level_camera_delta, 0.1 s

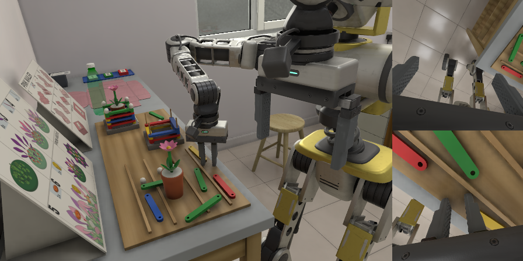R 5 444 712, 0 100 0, -97 0 22, 21. L 128 202 358, 0 100 0, -62 0 78, 110. Base. Camera 1355, -3 43 90, 100 7 0

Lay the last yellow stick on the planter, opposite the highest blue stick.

R501500503500500500500 B500500500
